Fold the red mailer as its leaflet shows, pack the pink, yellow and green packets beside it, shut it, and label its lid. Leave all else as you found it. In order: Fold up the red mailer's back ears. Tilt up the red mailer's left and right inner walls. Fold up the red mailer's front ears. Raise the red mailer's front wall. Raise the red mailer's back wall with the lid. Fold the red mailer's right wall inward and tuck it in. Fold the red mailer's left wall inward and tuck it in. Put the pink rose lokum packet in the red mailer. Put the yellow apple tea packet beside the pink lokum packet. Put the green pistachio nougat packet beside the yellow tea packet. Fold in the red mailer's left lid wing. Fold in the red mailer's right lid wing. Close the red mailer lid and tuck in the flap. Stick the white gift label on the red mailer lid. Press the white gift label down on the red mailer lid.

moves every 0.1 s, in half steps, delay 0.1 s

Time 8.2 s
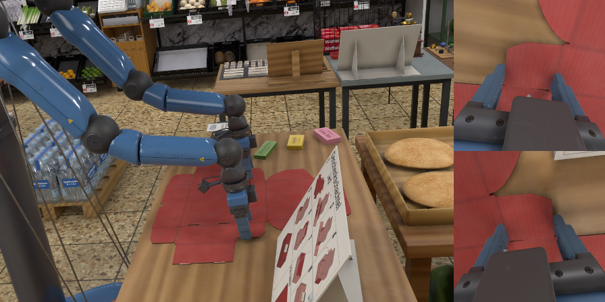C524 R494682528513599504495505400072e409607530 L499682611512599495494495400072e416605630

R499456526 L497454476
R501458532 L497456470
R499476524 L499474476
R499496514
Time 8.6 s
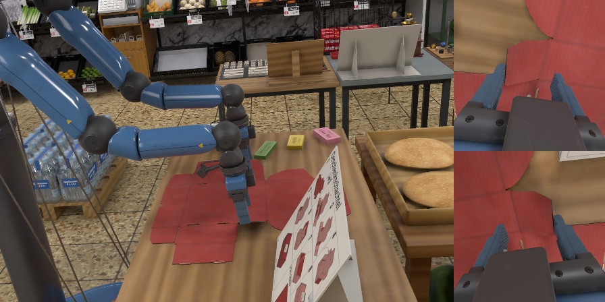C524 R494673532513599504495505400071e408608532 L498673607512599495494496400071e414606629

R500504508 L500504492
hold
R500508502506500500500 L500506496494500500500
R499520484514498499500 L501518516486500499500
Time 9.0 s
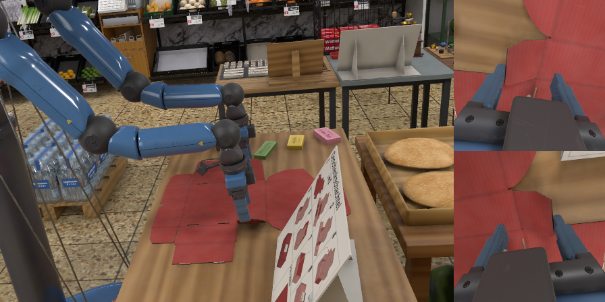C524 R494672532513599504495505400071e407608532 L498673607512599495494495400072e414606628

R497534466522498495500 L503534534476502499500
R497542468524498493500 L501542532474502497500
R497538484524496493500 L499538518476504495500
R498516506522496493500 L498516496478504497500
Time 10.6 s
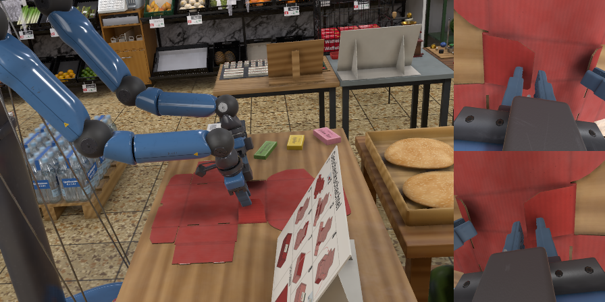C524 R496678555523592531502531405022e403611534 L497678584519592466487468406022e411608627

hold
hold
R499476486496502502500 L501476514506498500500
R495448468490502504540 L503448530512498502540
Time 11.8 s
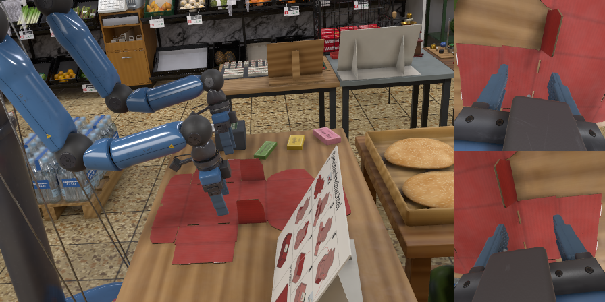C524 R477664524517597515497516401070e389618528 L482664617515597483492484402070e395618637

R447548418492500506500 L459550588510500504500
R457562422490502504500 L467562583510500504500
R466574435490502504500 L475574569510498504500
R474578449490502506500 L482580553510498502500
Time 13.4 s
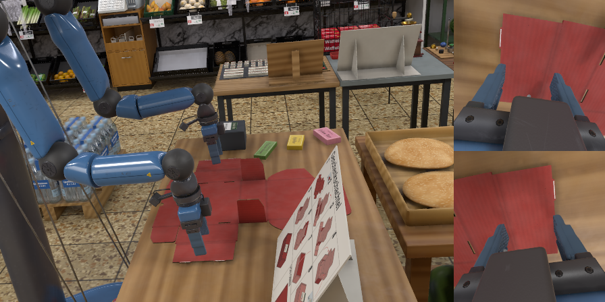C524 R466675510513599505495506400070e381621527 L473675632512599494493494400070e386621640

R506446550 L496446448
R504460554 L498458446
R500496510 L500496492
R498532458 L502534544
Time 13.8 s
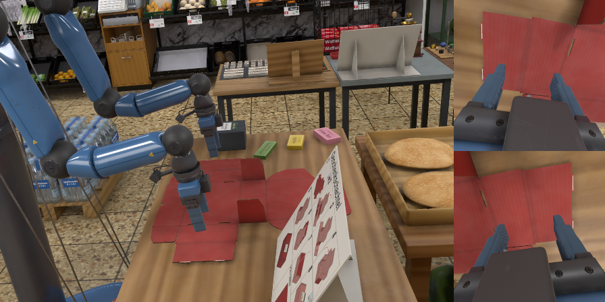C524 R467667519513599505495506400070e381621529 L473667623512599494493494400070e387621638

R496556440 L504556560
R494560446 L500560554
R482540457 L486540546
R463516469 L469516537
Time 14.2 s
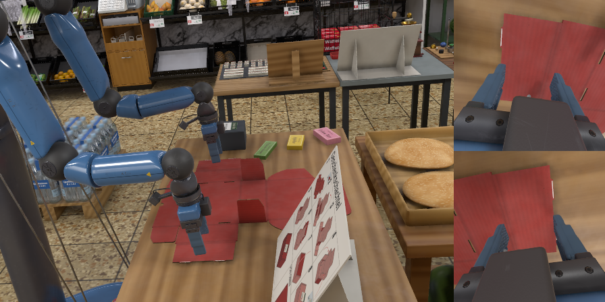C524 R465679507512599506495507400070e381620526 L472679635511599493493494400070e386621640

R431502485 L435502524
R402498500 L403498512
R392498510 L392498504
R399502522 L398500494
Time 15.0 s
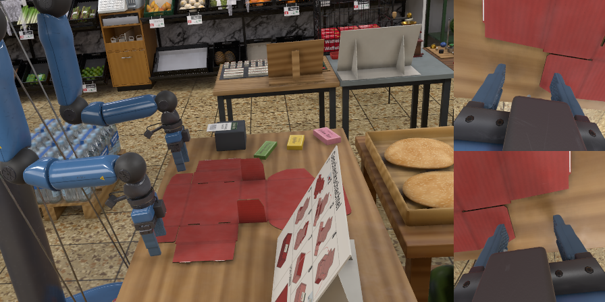C524 R437681518513599505495506400070e353625534 L443681627512599494493494400070e357625642

R506510560 L498510438
R501502522 L499502478
hold
hold
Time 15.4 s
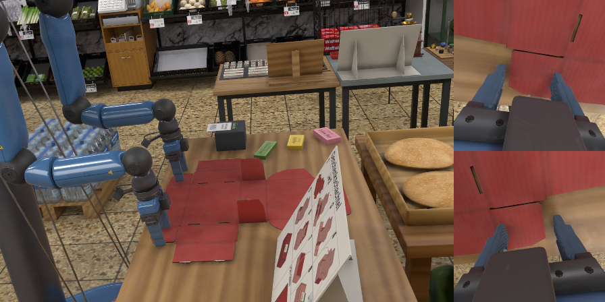C524 R437683529512599505495506400070e351625534 L442683616512599494493495400070e359625642

R500494458 L504494542
R497490414 L509490586
R496488400 L508490600
R500490406 L512490595
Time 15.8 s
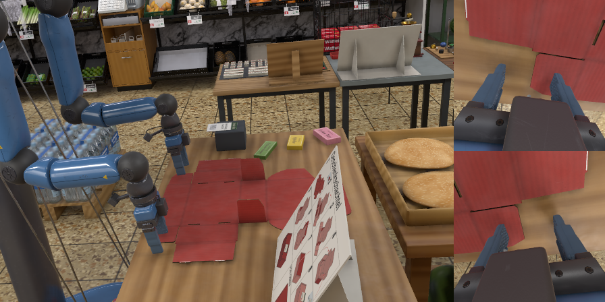C524 R437682514513599506495507400070e353625534 L443682631512599493493494400070e357625641

R529492427 L539492570
R564496454 L571496539
R589500479 L594500512
R598504498 L600504496
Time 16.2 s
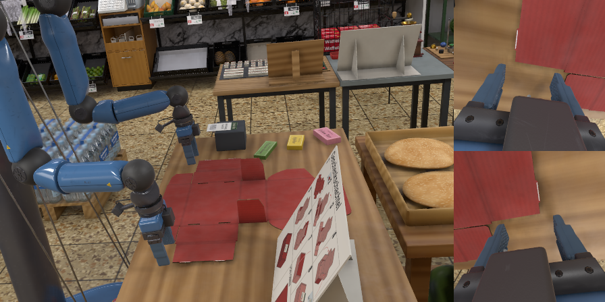C524 R446681503513599506495507400070e362624530 L454681641512599493493494400070e365625641

R598510506 L597510488
R584514505 L583514487
R548514504 L548514492
R514514507 L512512492
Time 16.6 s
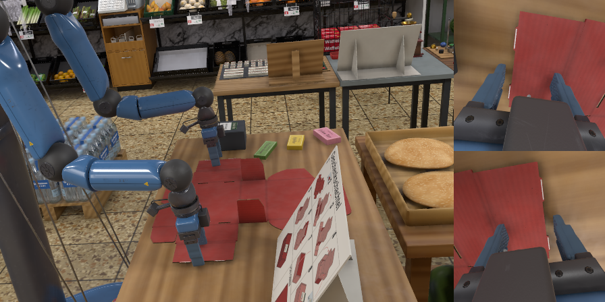C524 R466684504512599506495506400070e383620525 L474684639511599493493494400070e387621642

R500508512 L496506488
R497504518 L495502482
R499504518 L499502484
R501502514 L500500488498500500500
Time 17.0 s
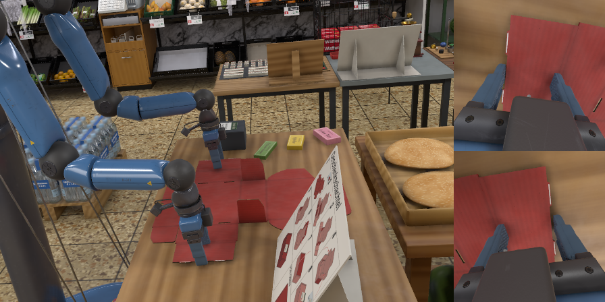C524 R466684507513599505495505400071e382620525 L473685636512599494493495400070e387621641

R500494510 L500492492
R500482510 L498482494
R498468512 L498468490
R497458518 L497458484
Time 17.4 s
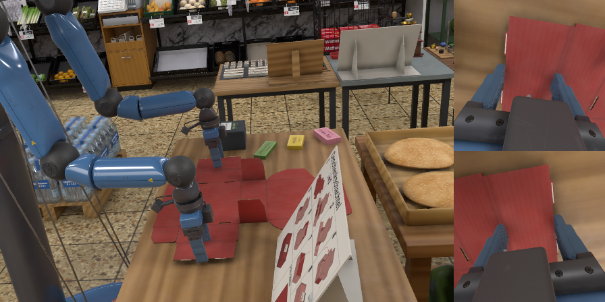C524 R466681507512599504495505400072e382620526 L474681636512599494494495400072e387621641

R499450528 L497448472
R500446542 L496444458
R504450560 L496448440
R504464562 L494462436
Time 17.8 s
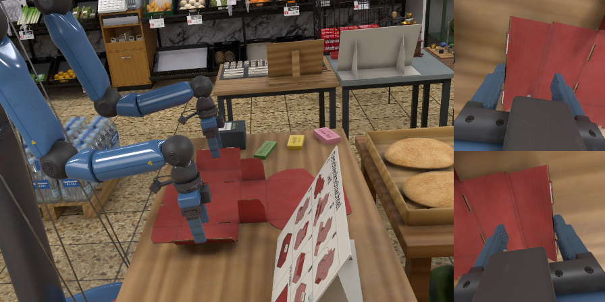C524 R467670513513599504494505400071e382620527 L473670630512599495494495400072e387621640

R499498514 L499498486
R496534460 L502534540
R494556442 L504556560
R494560448 L500560554
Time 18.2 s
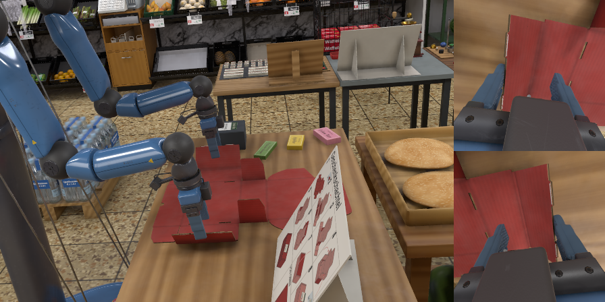C524 R466674511512599506495506400071e382620527 L473674632512599493493494400071e387621640

R482540457 L486542546
R461514466 L468516539
R431502485 L435502526
R404500502 L403500512
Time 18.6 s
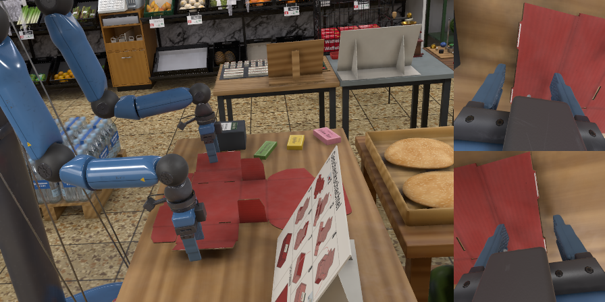C524 R458680504512599506495507400070e375622527 L466680640512599493493493400070e379623642

R392500510 L392498504
R399500520 L398500494
R436506554 L430508457
R475514585 L463514419
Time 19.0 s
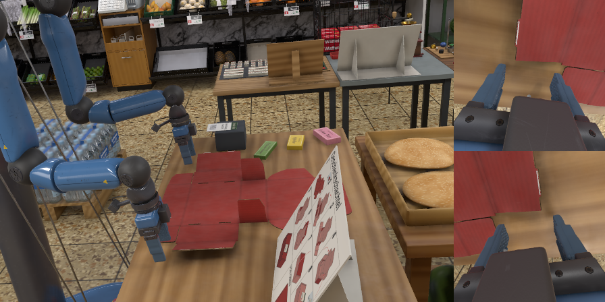C524 R439680508513599506495506400070e359625532 L446680638512599493493494400070e362625641

R498518600 L486518399
R508516596 L494518402
R506510560 L498508438
R501504522 L499502478
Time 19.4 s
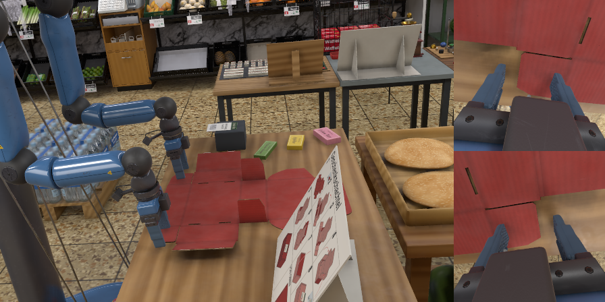C524 R438683528512599505495506400070e351625534 L443683618512599494493494400070e358625642

hold
hold
R504504502 L500506498
R506510504 L502512496498498500500
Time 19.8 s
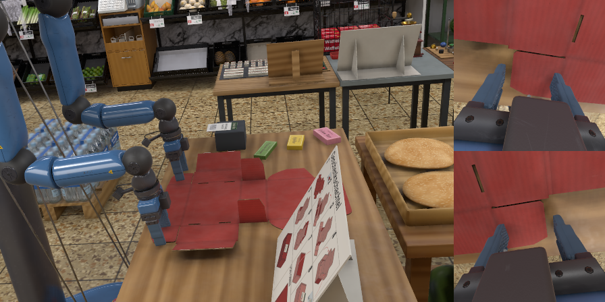C524 R438683529513599506495506400070e351625534 L443683617512599493493494400070e359625642

R504508512 L500508490
R501504518 L501502484500500500500
R501502518 L499502482
R501500514 L501500486
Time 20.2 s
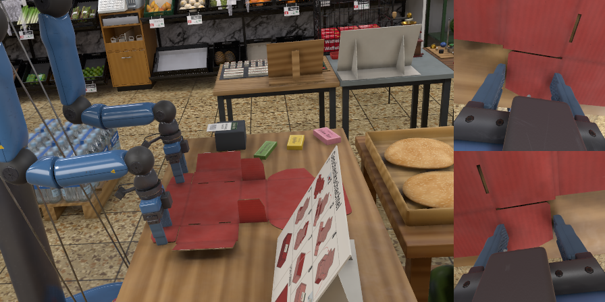C524 R438684532512599505495505400072e351625534 L443684615512599494494494400072e359625641

R502494508 L500492490
R502484508 L500482492
R502470510 L500470490
R499460516 L499460484
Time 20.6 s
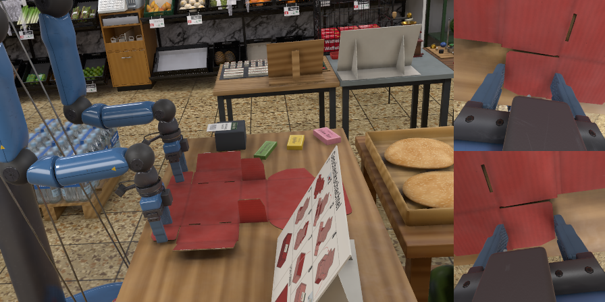C524 R438681532512599504495505400072e351625534 L443681615512599494494495400072e360625641

R501456524 L499454474
R501458528 L499458470
R501476522 L501474476
R502496512
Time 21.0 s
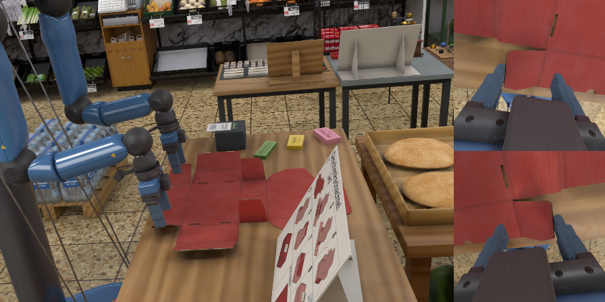C524 R438673536513599504495505400072e352625534 L442673611512599495494495400072e361625641

hold
hold
R499518484514498497500 L503518518486502497500
R497534464524496495500 L505534538474502497500
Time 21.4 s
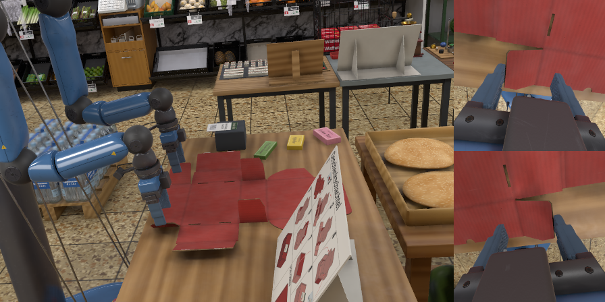C524 R439673536513599505495506400072e352625534 L443672611512599493494494400072e361625641

R497544466526498493500 L501544534472502497500
R499540484524498493500 L499540516476504497500
R498518506520498493500 L498518494480504495500
R499490520516498493480 L497490478482502495480
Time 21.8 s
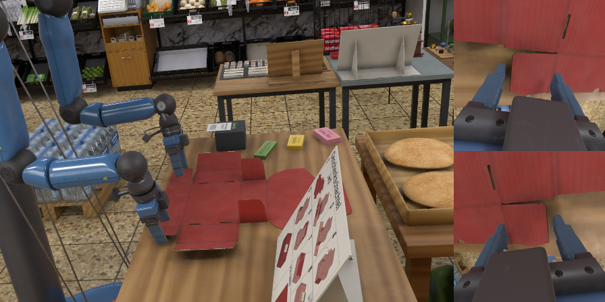C524 R438681531517595526499527404070e350625535 L443681616514595473490474404070e355625642

R501462524510498492500 L497464474488502494500
R501448526502498492460 L499448476496500492460
R503452534500498494460 L499450468498500494460
R502462544500500496460 L498460456498500496462
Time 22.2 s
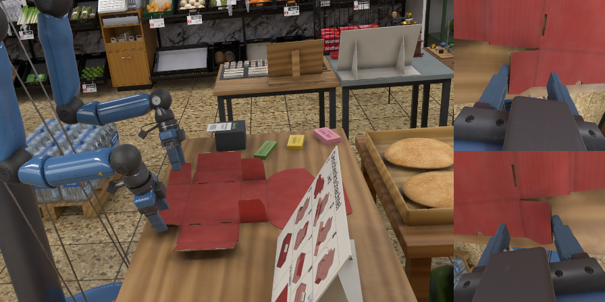C524 R438672537522593530501530405051e347625535 L442672610519593468489470405045e353625642

R504476556502500498471 L496476442498502498500
R505492566504498498500 L497492434496502500500
R507514572 L497512428
R505534572502500500500 L497534428
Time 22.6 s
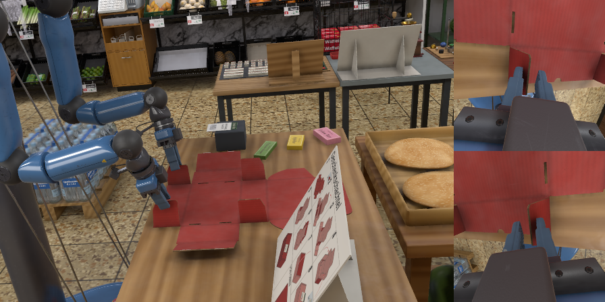C524 R439669549523592531502531405022e346624534 L442669598519592466488468406022e355625643

R504550558 L496552440
R502558542 L498558458
R501538522 L497538478
R500512506
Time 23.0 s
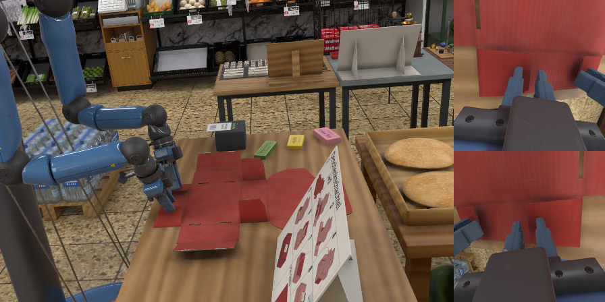C524 R440680561523592531502531405022e347625533 L441680586519592466488468406022e359625642

hold
hold
hold
hold
R501474484496500502500 L501476514509496486500
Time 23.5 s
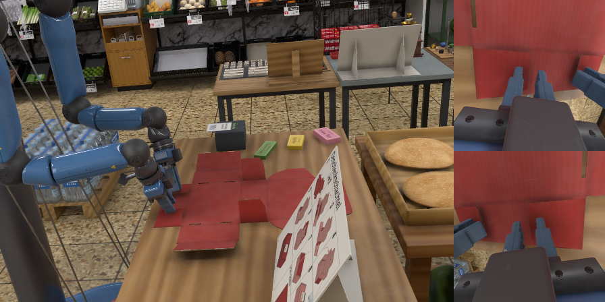C524 R440680561523592531502532405022e347625533 L441680586519592466488468406022e359625642

R501450466490502504500 L499452532517492469500
R500444446488502504500 L490450554522488451500
R497446434490502502500 L483460569524486439493
R496430454 L488476560518488445500
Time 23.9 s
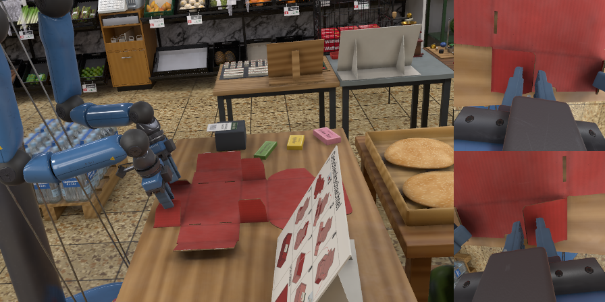C524 R440672554522594526501526403022e348625533 L440673593540589478488481403022e349624648

R499418484 L499494538512490454500
R502446498 L505504528510488460500
R504484500 L505504524509490464485
R502498500 L504502512505494478500
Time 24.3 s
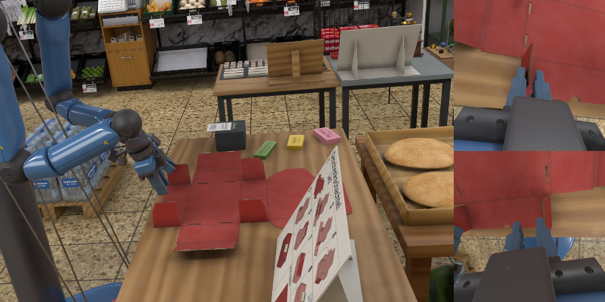C524 R439658548522595524500524403022e350625534 L439671604573568494494498400008e339620663

L500500504
hold
R500502502498496498508 L502502502502500502500
R495502514486474487500 L508498502502500510500
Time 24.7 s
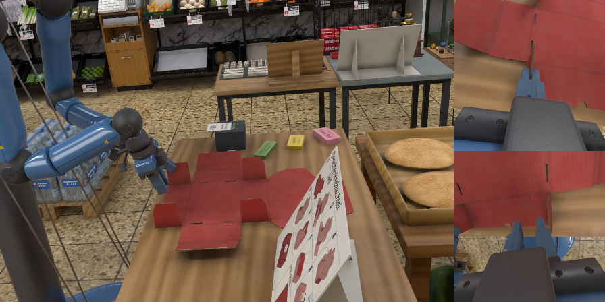C524 R440658548522595524500524403022e350625534 L439670604578563495495499400002e339619663

R491500526473452477500 L512494502503500520500
R489500532467442471500 L518488501503498528500
R489500530467440469500 L522488499503498536500
R491504530467438469500 L526490497502500546500
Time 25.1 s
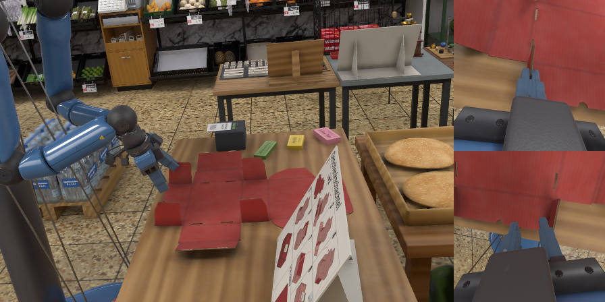C524 R438658553532594514538501407030e341624531 L442669605566575497495500400002e342622655

R493510530467440471500 L530490497504500550500
R493514530467440471500 L532494497504500552500
R493516530467440469500 L532498497504498552500
R493518528469440469500 L530502497504498550500
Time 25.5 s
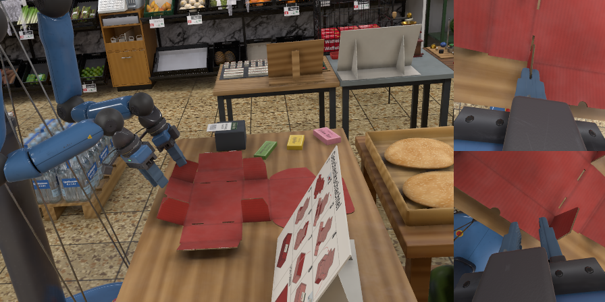C524 R436660560548587510571468438030e333622525 L449666604535594498495500400002e362625640

R493520528469440471500 L528504499502500548500
R493520528467440471500 L526508501502500542500
R495518528469444473500 L522508501503500534500
R497512518483466483500 L512508500503500520500
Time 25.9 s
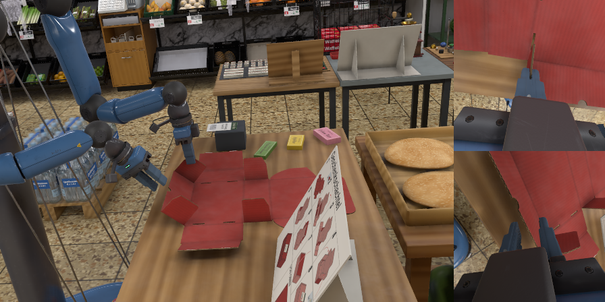C524 R434664565561578514579443479030e328620520 L454666604505600499495499400002e379623634

R500504506494488494500
hold
hold
R526524505500500496492
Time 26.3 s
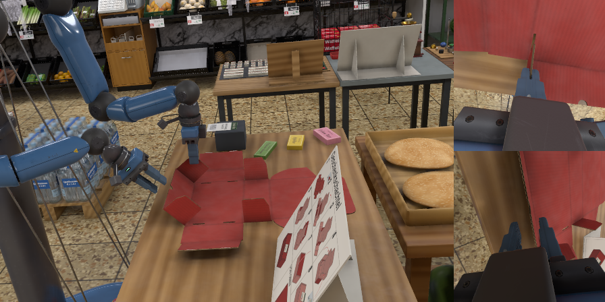C524 R434665567564575517576435496030e326619518 L456666604497600500494499400002e384621632

R552548510500500494490
R558556512500500496500
R550552514
R536540511500500500496
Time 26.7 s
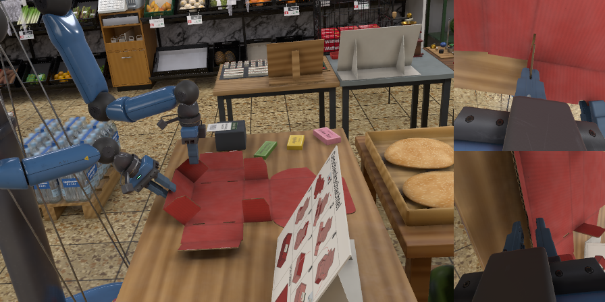C524 R442674569567573518574433496020e333621522 L456666604497600500494500400002e384621632

R524526507500500500480
R512512502
hold
hold
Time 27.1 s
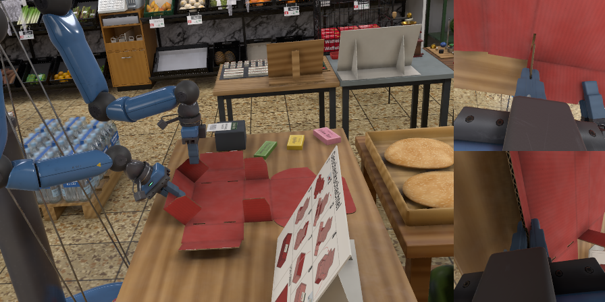C524 R448680571567572518574432497007e338623525 L456666604498600500494500400002e384621632

L498508500500498502516
hold
hold
hold
